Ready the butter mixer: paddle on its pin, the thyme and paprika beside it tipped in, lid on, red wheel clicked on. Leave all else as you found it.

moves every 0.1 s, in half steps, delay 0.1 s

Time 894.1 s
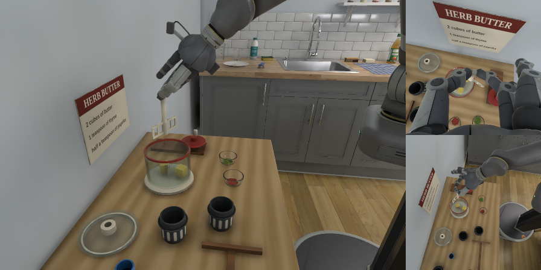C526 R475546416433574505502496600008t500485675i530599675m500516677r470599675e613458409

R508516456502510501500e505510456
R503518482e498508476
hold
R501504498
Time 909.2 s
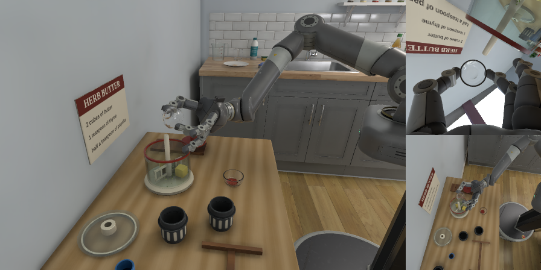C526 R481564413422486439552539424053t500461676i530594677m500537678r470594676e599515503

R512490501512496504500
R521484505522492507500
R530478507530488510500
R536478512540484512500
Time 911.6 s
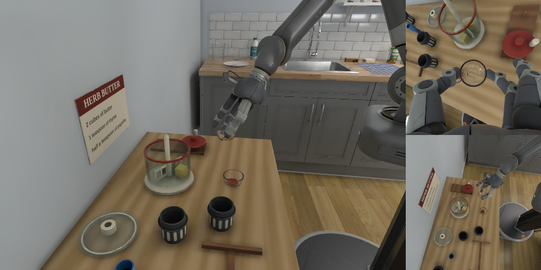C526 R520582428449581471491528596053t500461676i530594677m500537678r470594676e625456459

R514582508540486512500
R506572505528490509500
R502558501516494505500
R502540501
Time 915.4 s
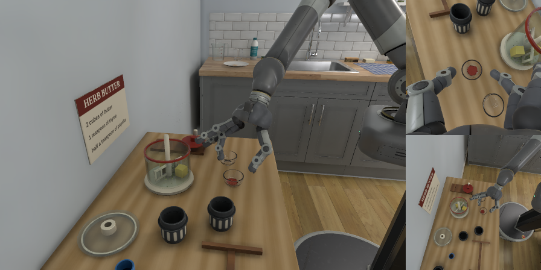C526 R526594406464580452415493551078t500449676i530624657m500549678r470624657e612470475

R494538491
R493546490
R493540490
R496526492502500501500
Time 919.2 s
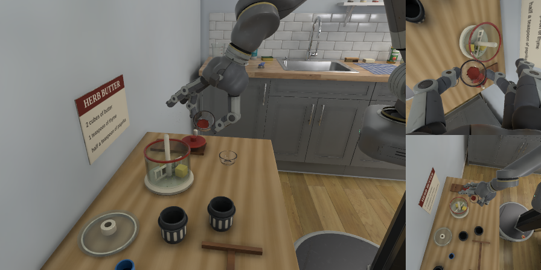C526 R500562409460591514421458544052t500461676i530599675m500536678r470594677e612456434

R428492494539506504500
R424500491538506503500
R428506489533506502500
R447510491523504502500
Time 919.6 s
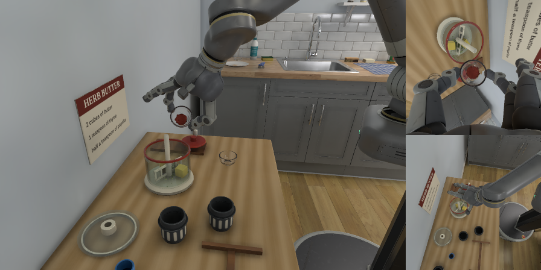C526 R485560408460583539423446535052t500461676i530599675m500536678r470594677e597466423

R469508495513502502500
R486504499
R494502501504498501500
hold
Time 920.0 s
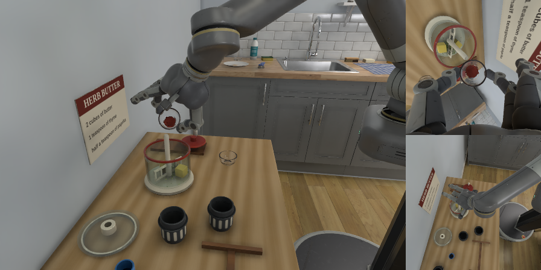C526 R479561407460579547424443531052t500461676i530599675m500536678r470594677e589473416

hold
R500500500
hold
hold
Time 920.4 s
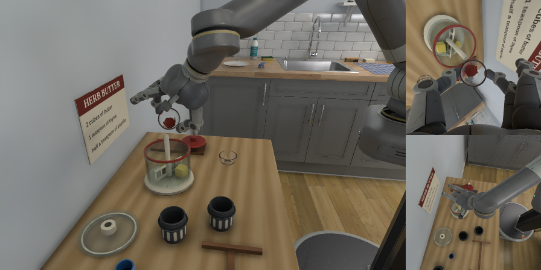C526 R478561407460578548424443530052t500461676i530599675m500536678r470594677e589473416

hold
R501500498504498501500
R500502497510494500500
R500504493520488500500
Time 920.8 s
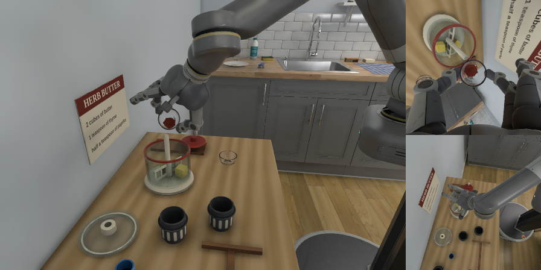C526 R478561407459577549424442528052t500461676i530599675m500536678r470594677e589473415

R502508491529484501500
R503508490538478503500
R503506490544474505500
R504506491546474509500
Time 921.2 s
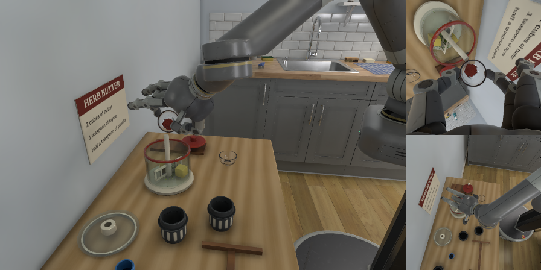C526 R478562405451564559422437503052t500461676i530599675m500536678r470594677e590475409

R506506489544474510500
R506506489542476511500
R504504491539478511500
R506506492536478512500
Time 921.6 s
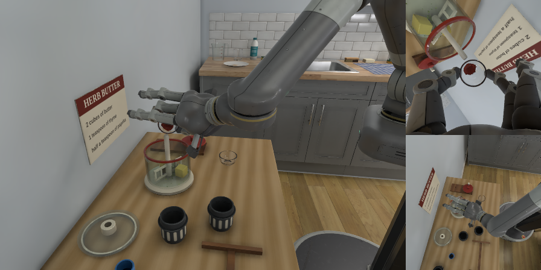C526 R479563403435539565430437467052t500461676i530599675m500536678r470594677e592476399

R506506492533480512500
R506504495529482514500
R506506495527482515500
R507506498527482515500
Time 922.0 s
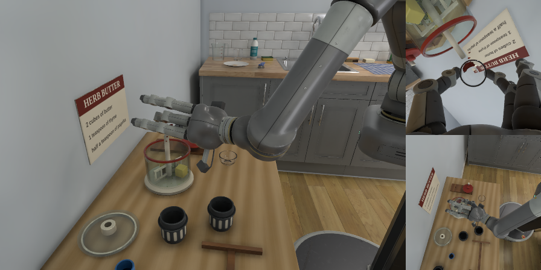C526 R480564401422517560443441443052t500461676i530599675m500536678r470594677e593479391

R507506498528482516500
R507508498527482517500
R507508498527482517500
R507508498524484518500
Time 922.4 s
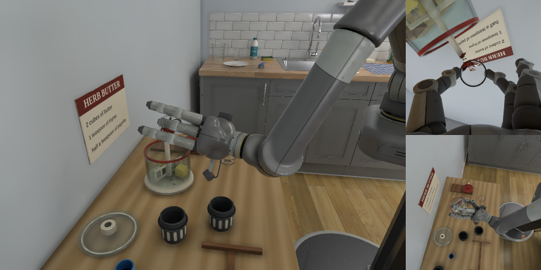C526 R481565400413495550459449424052t500461676i530599675m500536678r470594677e592484384

R508508499523484517500
R506506499518488513500e499538464
R503504500511492508500e504530468
hold
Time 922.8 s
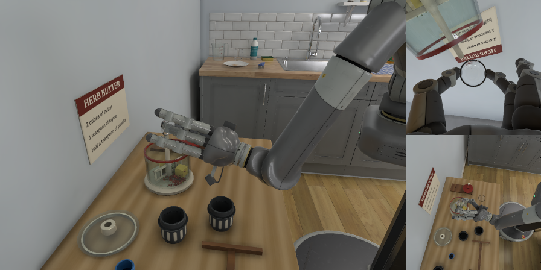C526 R482566400410479538473457414052t500461676i530599675m500536678r470594677e592493376

R502500501502500501500e506510485
R500500503e505508486
hold
hold
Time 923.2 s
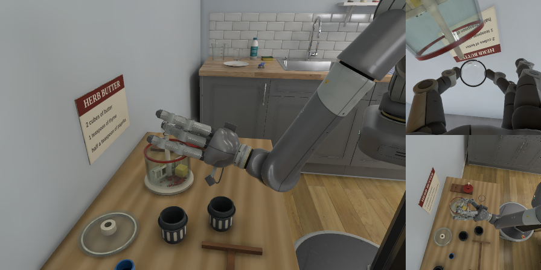C526 R482566400410478537474458413052t500461676i530599675m500536678r470594677e593495372

hold
R509500502492500497500
R519502501485502494500
R526502505479504492500
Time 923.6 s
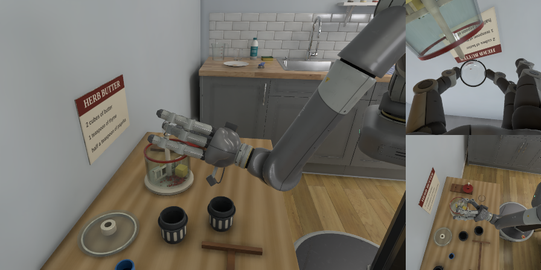C526 R483566400410480538473455415052t500461676i530599675m500536678r470594677e593494372

R529504504474504488500
R534506505463504483500
R541506505454506478500
R542504506451508476500
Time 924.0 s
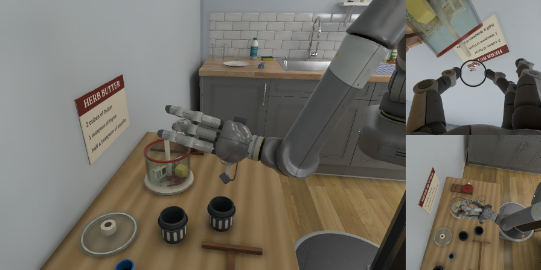C526 R490568401410500544465440428052t500461676i530599675m500536678r470594677e596483380

R541506505449508475500
R538508506449508475500
R537508507449508475500
R537508507447506474500
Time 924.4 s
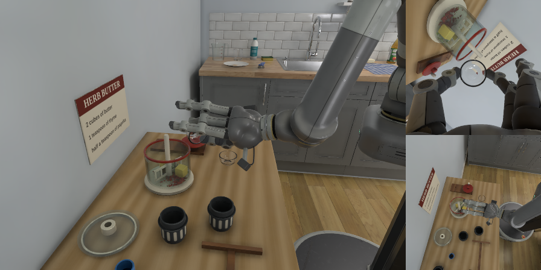C526 R499571402416533543449425457052t500461676i530599675m500536678r470594677e604467397

R537508507447506474500
R536510509447508474500
R534514508447508474500
R535516506449506475500
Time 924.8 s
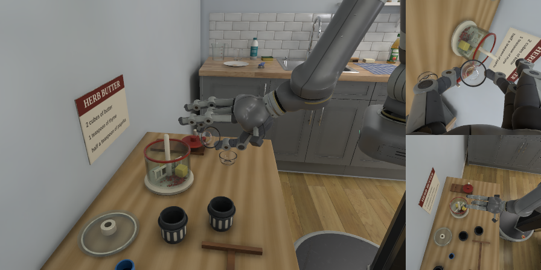C526 R508574403427562528433426490052t500461676i530599675m500536678r470594677e614457413

R536516509451506476500
R528514509457506481500
R521512505466504485500
R519514504473502485500
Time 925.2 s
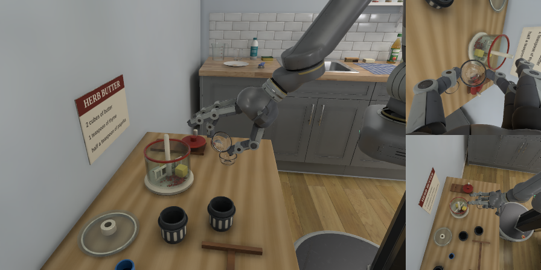C526 R515577404439579507423438517052t500461676i530599675m500536678r470594677e622452422

R518514506477502488500
R515514506478504489500
R515514503480502490500
R515514503482502491500e494504538
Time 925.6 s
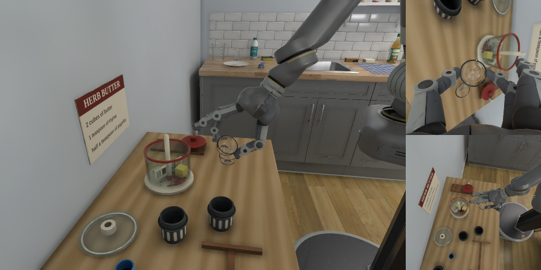C526 R519580404446584494419449529052t500461676i530599675m500536678r470594677e623452428

R515514503482502491500
R514514501482502491500
R515514503482504491500
R516520502480504490500e485516564
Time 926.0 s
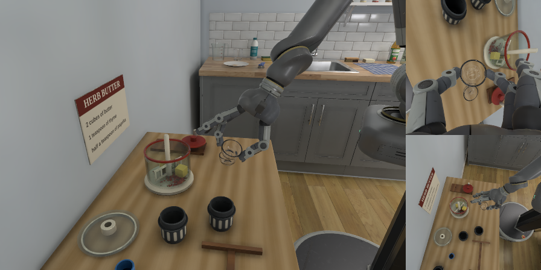C526 R522583405451586484417459537052t500461676i530599675m500536678r470594677e621453438

R519528501476502489500e480524577
R519532501474502488500
R518532503474504488500
R510546500471504486500e461558603
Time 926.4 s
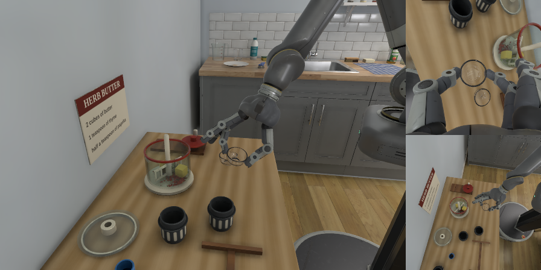C526 R526589405457585470415473545052t500461676i530599675m500536678r470594677e618457454

R498562496468504486500e445580608
R486560495474502488500e446580587
R482546494483502493500
R486532495491502496500
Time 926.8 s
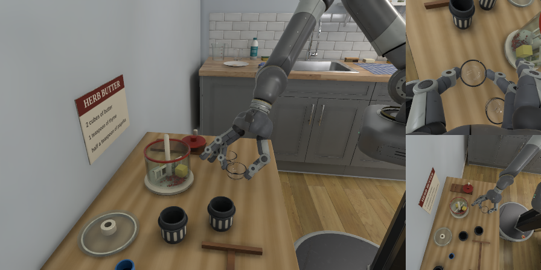C526 R525601404464581454414491551052t500461676i530599675m500536678r470594677e608472474

R494526498
R499516502
hold
hold
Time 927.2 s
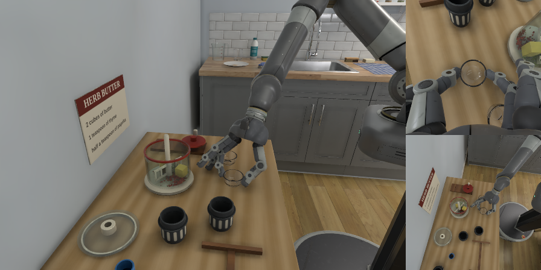C526 R524605403465580452414493551052t500461676i530599675m500536678r470594677e603479478

hold
Rt500515497m500477494
R500498500t500507499m500490498
R500496500t500499500m500501500
R500494500t500498500m500502500
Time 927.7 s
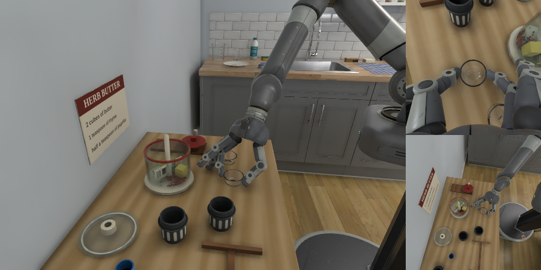C526 R524605403465581452414493551053t500461676i530599675m500537678r470594677e603478478

R500484500t500497500m500502500
R502470501t500496500m500503500
R504448498500502500500t500490500i500510494m500509500r500511494
R503428492500506500500t500489500i500514491m500510500r500517491
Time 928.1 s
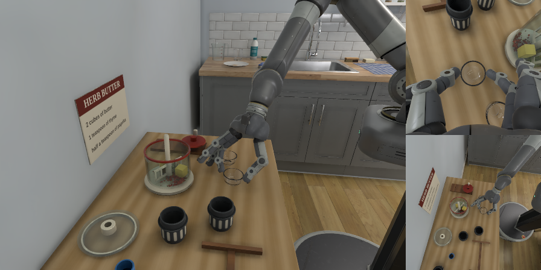C526 R524600403465581452415493552060t500457676i530599675m500541678r470595677e605476478

R490414483500510500500t500493500i500515490m500507500r500517490
R476410472500512500500i500514490r500516489
R457414464498514499500i500512491r500514489
R446422458497516500500i500509493r500511492
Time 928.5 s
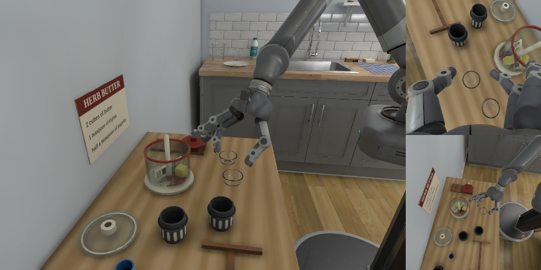C526 R521581399461581456419493559076t500449676i530618663m500549678r470616664e614465469

R437432454499518502500
R431440452499518502500i500502498r500503498
R428448449498518503500r500501499e476494438
R427458451498520503500e471500441
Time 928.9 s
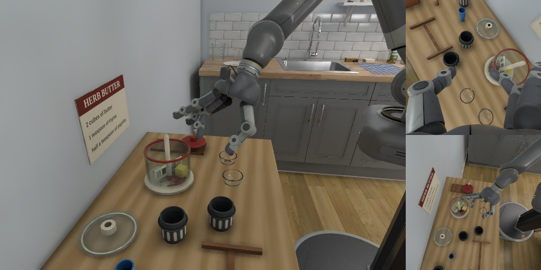C526 R506567388455580460428494569077t500449676i530623658m500549678r470625657e614459454

R428468452496520502500i500503497e466506445
R427476451498520503500r500503497e462512444
R424486451498520503500
R421496452498520503500
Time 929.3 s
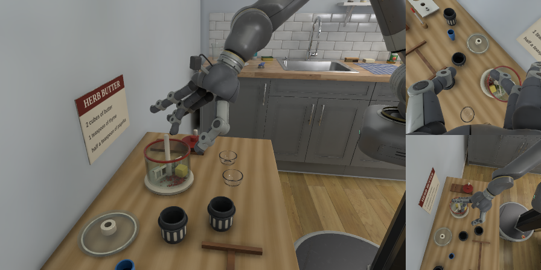C526 R490560378449579465439495579077t500449676i530622659m500549678r470622659e606461442

R420508451496520505500
R417522451496520505500
R418536452496520505500
R423554456496520505500
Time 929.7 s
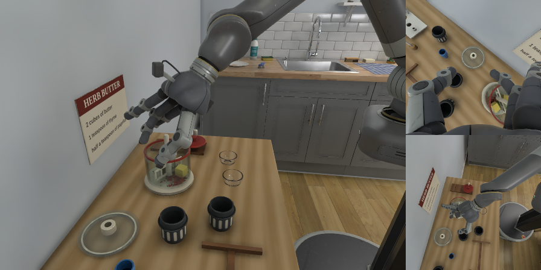C526 R472562367443577471452497587077t500449676i530622659m500549678r470622659e595467427

R430568461496518505500
R438580469496516505500
R448586476498514506500
R460588483498512506500
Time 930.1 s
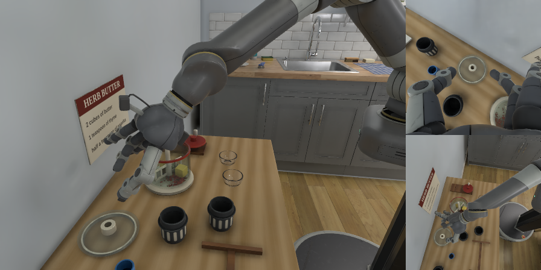C526 R457577358438575477463498593077t500449676i530622659m500549678r470622659e583481412

R473578490496510505500
R487558498
R495534504
R499516502
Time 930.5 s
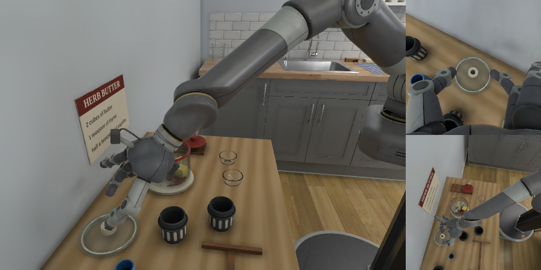C526 R452591356435573479468499595077t500449676i530622659m500549678r470622659e577492403

hold
hold
hold
hold
hold
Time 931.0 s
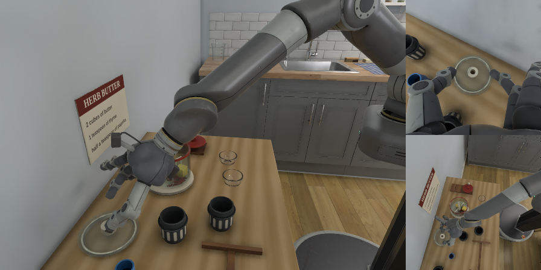C526 R452592356435573479468499595077t500449676i530622659m500549678r470622659e577493402

R497512500t500507500i500502498m500493500r500503498
R496524499t500501500m500499500
R490540497t500505500i500501499m500492499r500500499
R488546496i500503497m500497500r500501499
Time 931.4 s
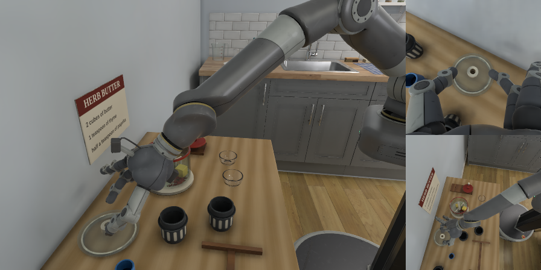C526 R451596356435573479468499595071t500452676i530621660m500546678r470624658e576495402

R490542497t500505500m500495500
R494526498t500505500m500495500
R498512499t500505500
Rt500502500
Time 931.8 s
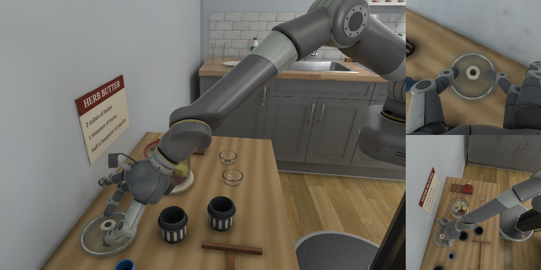C526 R449604355435573479468499595060t500456676i530621660m500539678r470625657e573502400

Rt500508499i500501499m500489498r500496504
R499500502t500514497i500498502m500480495r500493506
Rt500517496i500494505m500477494r500493506
Rt500497501i500505496m500509502r500503497
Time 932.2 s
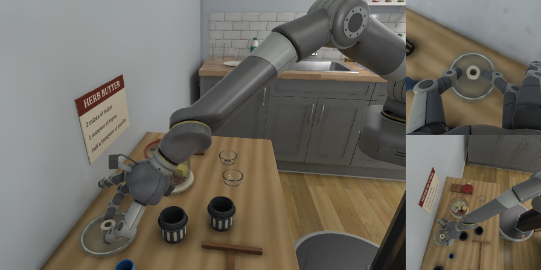C526 R449604355435573479468499595035t500466674i530619662m500524675r470620661e572502400

Ri500505495
Rt500489502i500505496m500518504
Rt500494501i500505496m500507501
Rt500504500m500496500
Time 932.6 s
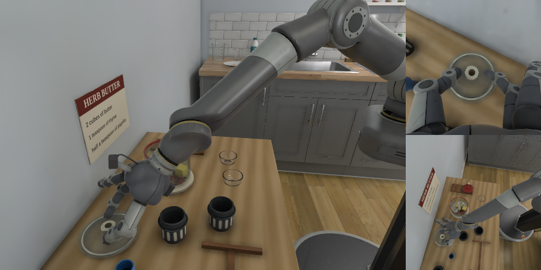C526 R449604355435573479468499595053t500461676i530620661m500537678r470624657e572502400

Rt500505500m500495500
Rm500495500
Rt500505500m500495500
Rt500505500m500495500
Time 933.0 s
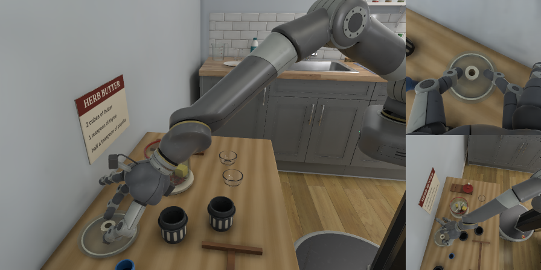C526 R449604355435573479468499595045t500464676i530624657m500533678r470624657e572502400

Rt500505500m500495500
Rt500505500m500495500
Rt500505500m500495500
Rt500505500m500495500
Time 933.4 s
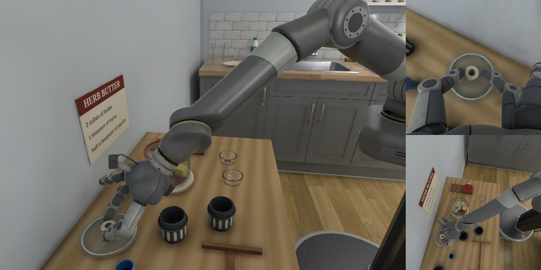C526 R449604355435573479468499595034t500470676i530624657m500527678r470624657e572502400

Rt500505500m500495500
Rt500505500m500495500
Rt500502499m500498499
Rt500509497i500497502m500486495r500496504
Rt500514494i500493506m500477490r500493506
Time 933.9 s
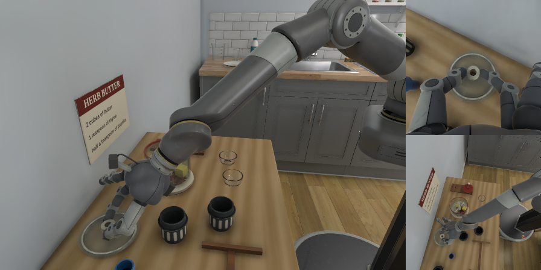C526 R449604355435573479468499595027t500473676i530624657m500523678r470624657e572502400

R500496500t500510497i500493506m500483494r500493506
R502486501t500508497i500492506m500486495r500492506
R505468504i500492506r500492506
R511444508i500492506r500492506
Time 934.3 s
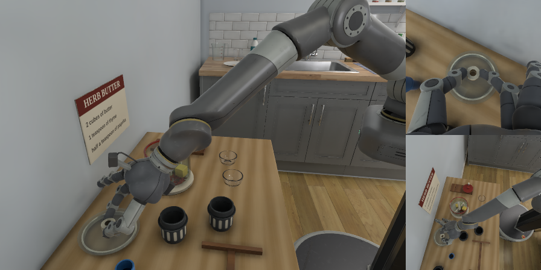C526 R449602355435573479468499595024t500474675i530615665m500522678r470616664e573501400

R518426516i500492505r500492505
R525414526500502500500t500511497i500492505m500483494r500492505e532434531
R530412537t500513496i500493504m500480492r500493504e536430539
R533416547t500515495i500493504m500477491r500493504
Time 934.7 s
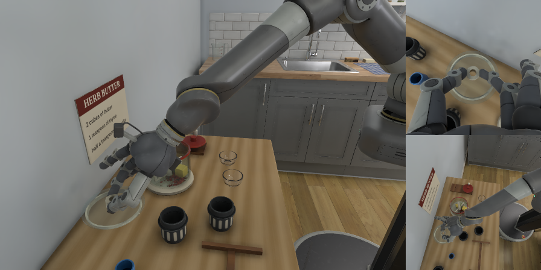C526 R453586360434573479469499595024t500474675i530606671m500522677r470606671e578490404

R537424555t500517494i500494503m500473489r500494503
R539432561t500519493m500470487r500495502
R542438568i500496502r500496502
R545448573i500496501r500496502
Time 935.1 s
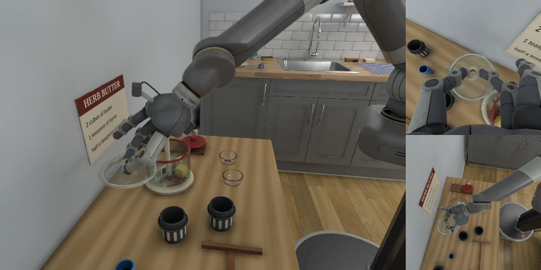C526 R461570372434573480469499595023t500475675i530599675m500521677r470598675e588475414

R546456579i500497501
R543464584500502497500
R543474586
R542486588
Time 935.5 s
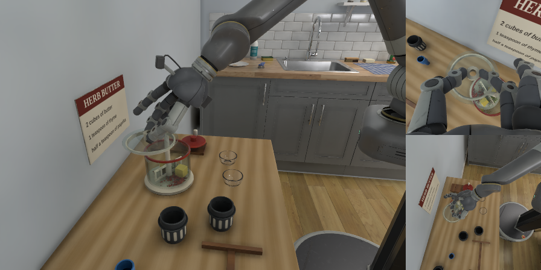C526 R471561389434573480470499595023t500475675i530596676m500521677r470595676e599464427

R534498585500500500500
R518514566
R506526542
R500530520i500499501r500499500
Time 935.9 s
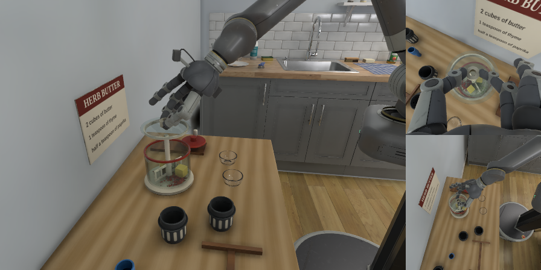C526 R477561405434573480470499596023t500475675i530596676m500521677r470595676e605461439

R500522507
R500512500
hold
hold
